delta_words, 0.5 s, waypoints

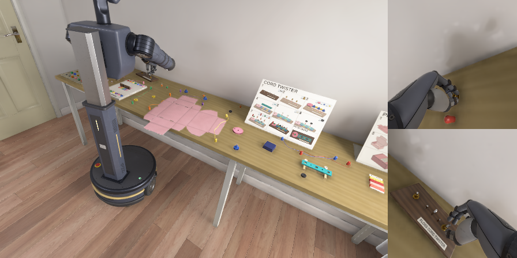R -340 666 1726, 0 100 0, 46 0 89, 18, tips 15 31 124, 24 63 126, 6 63 125, -10 41 65, -22 39 59. L -656 693 1921, 0 100 0, -21 0 -98, 1, tips 15 -39 125, 24 -55 126, 6 -55 126, -10 -40 61, -21 -40 55. Base. Camera 723, 5 59 81, 100 -8 0

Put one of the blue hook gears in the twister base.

R right 87 up 33 near 58 cw 3 close 1t500500500i500500500m500500500r500499500l501500499 L right 41 up 36 near 24 cw 9 close 1t501492498i499505498m500504498r500500499l500500498 B500500500
